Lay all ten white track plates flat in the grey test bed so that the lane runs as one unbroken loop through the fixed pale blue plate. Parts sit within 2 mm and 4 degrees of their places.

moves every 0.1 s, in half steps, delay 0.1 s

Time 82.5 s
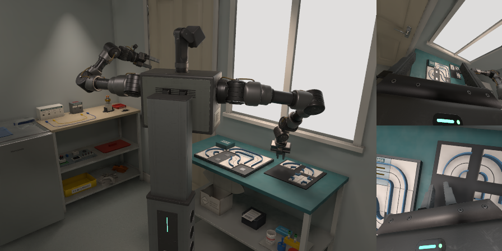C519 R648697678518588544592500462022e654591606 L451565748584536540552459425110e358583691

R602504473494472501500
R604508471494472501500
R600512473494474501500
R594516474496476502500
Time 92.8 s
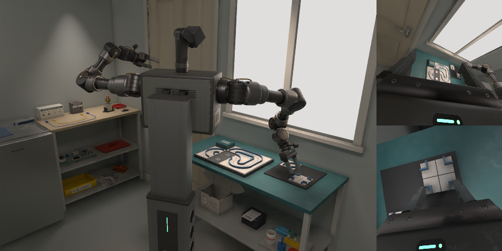C519 R659704649537584461428499430070e643597642 L451565748584536540553459425110e358583692

hold
hold
R502512501
R502524501
R500528500
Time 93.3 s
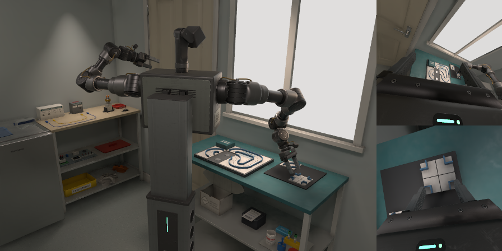C519 R659705649537584461429500430070e642597642 L451565748584536540553459425110e358583692

R500526500
R500520500
R500512500
R500506500e499510494
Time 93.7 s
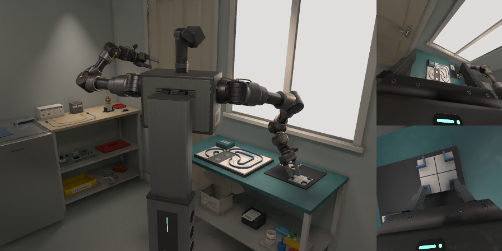C519 R659710649537584461428499430070e641601643 L451565748584536540553459425110e358583692

hold
R500500500501500498500
R502498501501500498460
R500500500500500500460
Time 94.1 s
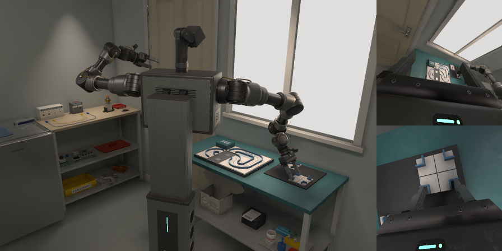C519 R659711649538584461429500430070e640603643 L451565748584536540553459425110e358583691

R500500500500500500460
hold
hold
hold
R498500499500500500460
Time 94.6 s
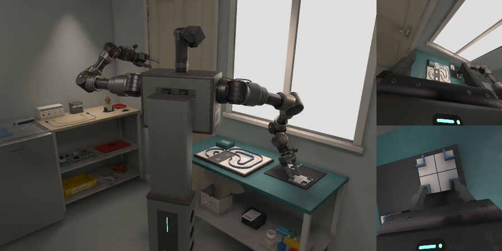C519 R659711649538584462429500430068e641603643 L451565748584536540553459425110e358583691

R500500500500500500490
R500500500500500500490
R500500500500500500490
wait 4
R500482500
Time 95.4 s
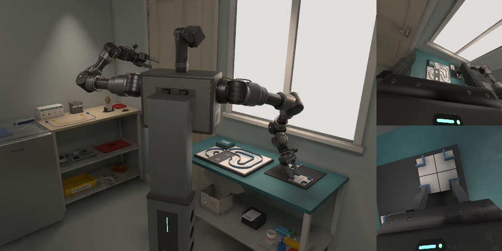C519 R659711649538584462429500430057e640603643 L451565748584536540553459425110e358583691

R495464503500496500500
R476452517500488500500
R455454533500478500500
R437462549498470499500
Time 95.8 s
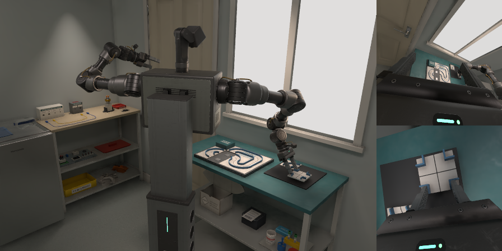C519 R655704651540584464433501426057e642598642 L451565748584536540553459425110e358583691

R425472557498464499500
R421478562500462500500e461490564
R422480560499462502500e452478574
R421482559499462502500e446480575
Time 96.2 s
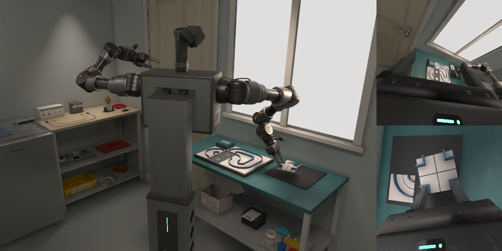C519 R640698663548584476455501411057e637595652 L451565748584536540553459425110e358583691

R421484559500462500500e439482574
R419486561500462500500e431480575
R421486559500462500500e430486567
R419488561500462500500
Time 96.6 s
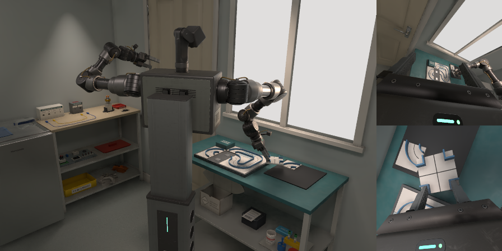C519 R623694676553584490482500402057e624591668 L451565748584536540553459425110e358583691

R419492561500462500500e426492556
R419494561500462500500e417486556
R419494561500462500500e419490548
R416496561500462500500e427498538
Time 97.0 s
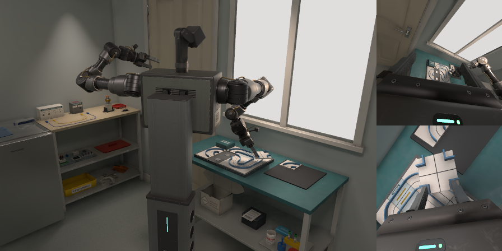C519 R606693689554584505510500400057e609588680 L451565748584536540553459425110e358583691

R418498559500462500500e433502531
R415502560500460500500e430504528
R416504561502460501500
R418506559502462501500
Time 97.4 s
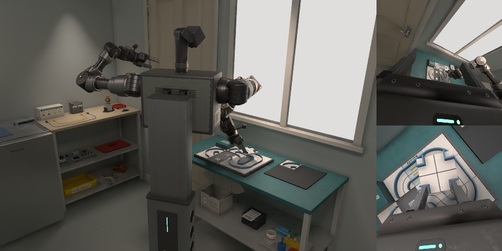C519 R588693702550584520538500407057e594588687 L451565748584536540553459425110e358583691

R419506558500464500500
R423506553500466500500
R429508548502468501500
R443508538502474501500
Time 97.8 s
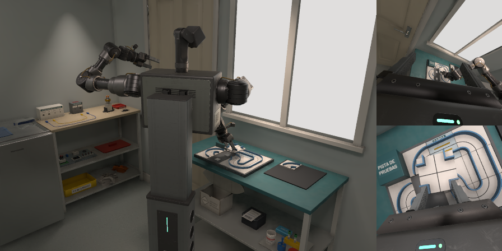C519 R571694714543584532560500420057e582590690 L451565748584536540553459425110e358583692

R459508528501480498500
R476508517500488500500
R488510508
R497506503502498501500
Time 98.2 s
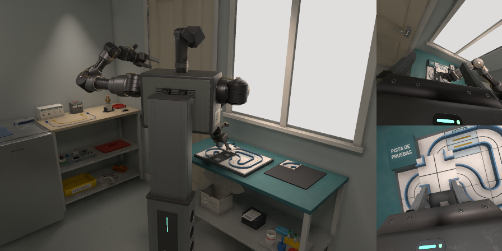C519 R563696719539584537570500428057e576591691 L451565748584536540553459425110e358583692

hold
hold
R501500498
hold
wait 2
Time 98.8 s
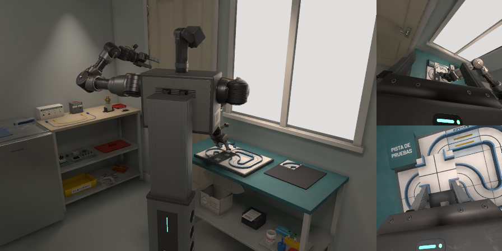C519 R563697719538584538570500429057e577592691 L451565748584536540553459425110e358583691

R498504499e505512497
R498512499e509522495
R501520498e509532492
R501528498e508536491
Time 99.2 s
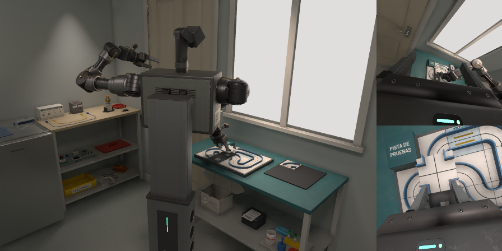C519 R563699719538584538570500429057e578594691 L451565748584536540553459425110e358583691

R500536500e510544488
R498542499e510550485
R501534498
R501524498
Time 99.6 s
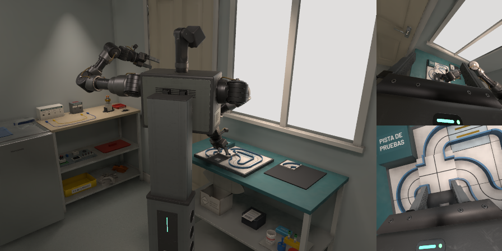C519 R563707719538584538570500429057e579603688 L451565748584536540553459425110e358583691

R500514500
R498510499e505516494
R500504500
hold
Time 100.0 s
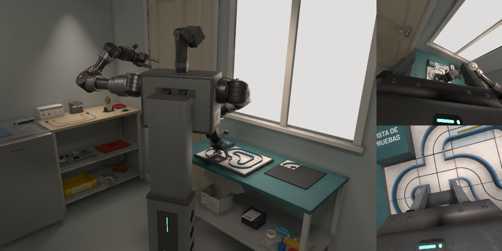C519 R563709719538584538570500429057e580607687 L451565748584536540553459425110e358583691

hold
R501504498500500500512
hold
hold
hold
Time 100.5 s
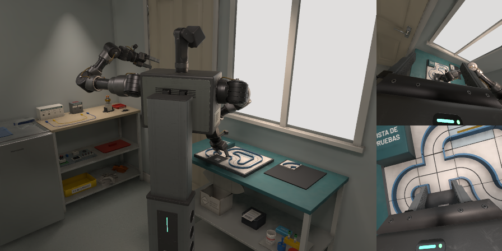C519 R563709719538584538570500429068e580608687 L451565748584536540553459425110e358583691

hold
hold
R503490500
R507474498
R525462495500506500500
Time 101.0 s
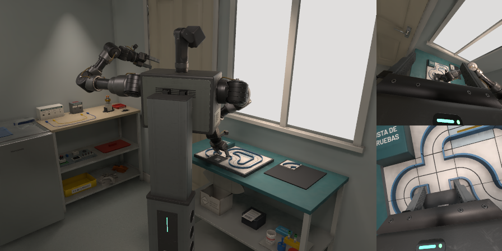C519 R563709719538584538570500429069e580608687 L451565748584536540553459425110e358583691

R553462486500514500500
R582468479500520500460
R601472474500526500460
R610478474500528500460e576474477
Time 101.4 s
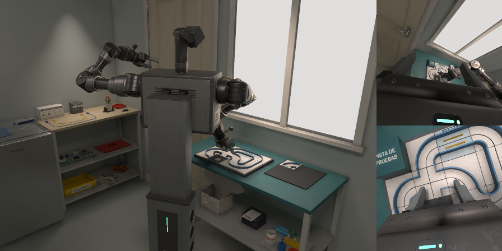C519 R573701717542584535564500423069e589602686 L451565748585536540552459425110e358583691

R611484472501528498500e573476474
R612486470501528498469e572478469
R612488470500528500500
R612490470500528500500
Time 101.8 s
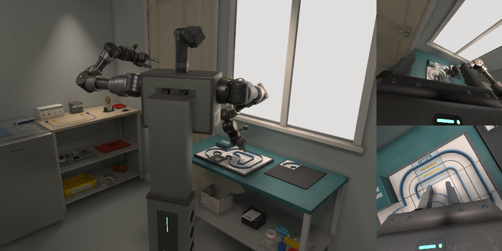C519 R597698711548584526547501412029e605597680 L451565748584536540553459425110e358583691

R611494469498528499500
R611498472498528499500
R614500472500528500500
R612502470501528498500e550490458
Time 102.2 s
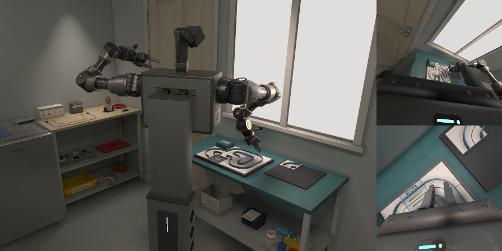C519 R620696705553584515528500404022e619595671 L451565748584536540553459425110e358583691

R608504472501528498500e543502457
R609508471498528499500e542514452
R612512468498528499500
R604514471501526498500
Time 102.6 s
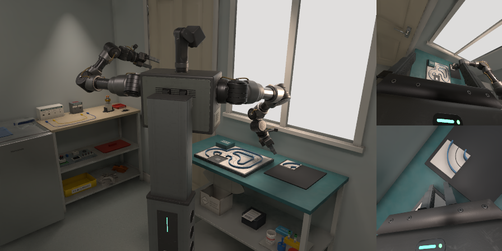C519 R644697698555583504507500400022e630595661 L451565748584536540553459425110e358583691

R596514475501524498500
R577516478500520500500
R560516484500514500500
R536516491500510500500
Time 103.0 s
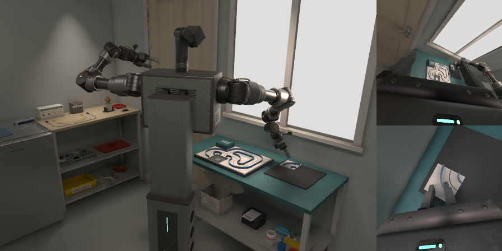C519 R664701693555583494489500401022e633598655 L451565748584536540553459425110e358583691

R515516497
R502512501
hold
hold
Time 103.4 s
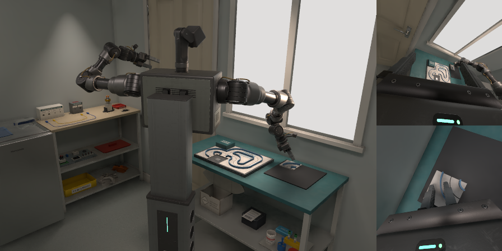C519 R669704692555583491485500401022e632602656 L451565748584536540553459425110e358583691

hold
R501500498
hold
hold
hold
